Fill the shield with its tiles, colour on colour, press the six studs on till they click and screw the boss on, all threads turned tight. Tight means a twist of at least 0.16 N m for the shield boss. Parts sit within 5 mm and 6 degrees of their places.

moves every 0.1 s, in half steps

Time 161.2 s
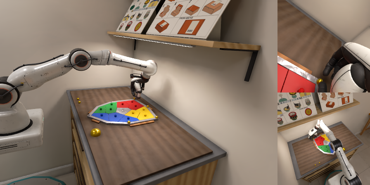C519 R503609534498600504460496592007t524546654i525588657m509561604r486558593l470556583e429534459

R498496499t500503501i500497500l500499502
Rt500505501i501494500
R498498499498500499500t500504500
R498500499t500504500i501494500
R498502499i501494500
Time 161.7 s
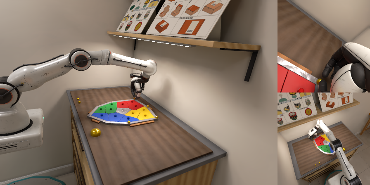C519 R503609534499600503460496592000t524551655i526582657m509561605r486557593l469555585e429535460

Rt500503500i500494500
R498500499t500504499i500494499
R498500499t500504499
Rt500504500
R497504496t500504500
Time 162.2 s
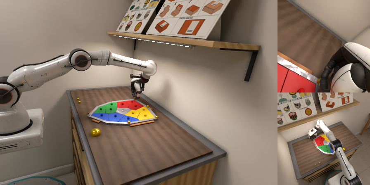C519 R503609534499600503460496592000t524556655i526575657m509561605r486557593l469555585e429535460

R497508496t500499500
R499516497t502510494i503488493m500500498r499500498l501501498
R499524497t504521487i505478485m500500495r500500496l501501496
R499528497t505529482i506472480r500500496
R500532496i504474482m500500495r500500496l501501496
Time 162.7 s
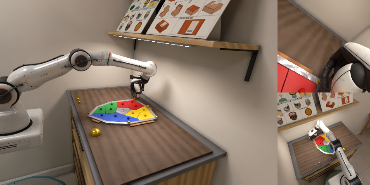C519 R503611535499600504460496592000t524559651i528573654m509561601r486557590l470556581e429535460

R500532496t505527485m500500496r500500496l501501496
R500534496m500500496r500501496
R500536496m500500496r500501496l500501497
Ri505474483m500500496r499501496l500501497
Rm500500496r499501496l500501497
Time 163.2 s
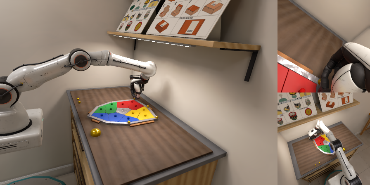C519 R503611535499600504460496592000t524559651i528573654m509562594r486558583l470558576e429535460

Rm500501496l500501497
R500532496t505526486i505474484r500501498
R500514496t503517492i503484491m500500502r500500502l501499501
R500496496t501497500i499504499m500496506r500497505l501497504
R500482496t500483503i497518502m500500508r500499508l501497509
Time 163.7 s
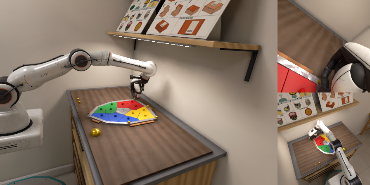C519 R503611534499600503460497592000t524558651i527574654m509561594r486557583l470557575e429535460

R497470496t500482504i497519503m500500507r500499506
R482470495502498501500t500486503r500499505l500500505
R463480492500496500500i499505501m500500503r500500503l500500503
R438490490500492500500m499501505r500500503
R414494487500488500500
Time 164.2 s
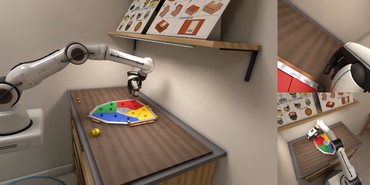C519 R495605533499600504457496590016t524540655i524593657m509561602r486556592l470555584e424525458

R394498483499486502500r500501502
R380498480499484502500
R375498480499484502500
R369498479499484502500
R366498480499482502500
